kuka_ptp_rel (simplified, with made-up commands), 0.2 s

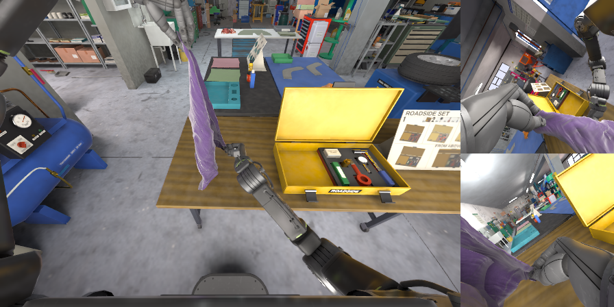R joints 18 12 -39 111 -16 -52 118, 562 18 989, 55 78 -30, 80 -59 -7, 0, tips 13 35 104, 15 42 105, 5 38 106, -11 39 102, -23 39 92. L joints 114 38 -76 75 136 -79 -54, 517 93 1337, 22 -28 -93, 17 95 -25, 0, tips 11 -32 105, 14 -41 105, 5 -39 106, -10 -39 103, -23 -40 92. Torso joints 753. Base. Head 0 48. Camera 133 1 1422, 67 0 -74, 0 -100 0

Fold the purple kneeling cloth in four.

; hold
